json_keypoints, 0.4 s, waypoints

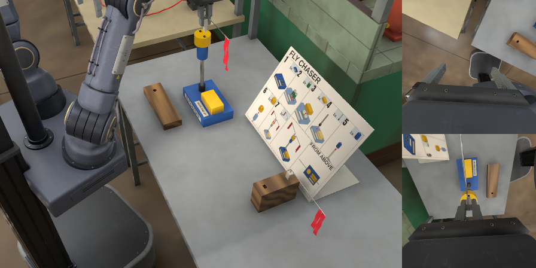R 553 -136 352, 0 0 -100, -94 35 0, 13. L 382 281 292, 0 0 -100, 0 -100 0, 110. Base. Camera -291 -985 1109, 48 49 -73, 72 -69 1
{"right": {"points": [553.0, -135.6, 471.8, 568.6, -141.4, 351.8, 537.9, -130.1, 351.7]}, "left": {"points": [381.8, 280.5, 412.0, 381.6, 215.5, 292.0, 381.6, 345.5, 292.0]}, "base": [0.0, 0.0, 0.000]}

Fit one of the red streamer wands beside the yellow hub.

{"right": {"points": [555.9, -129.7, 468.3, 565.9, -132.8, 348.4, 547.1, -125.9, 348.3]}, "left": {"points": [381.6, 280.3, 412.1, 381.5, 215.3, 292.1, 381.5, 345.3, 292.1]}}
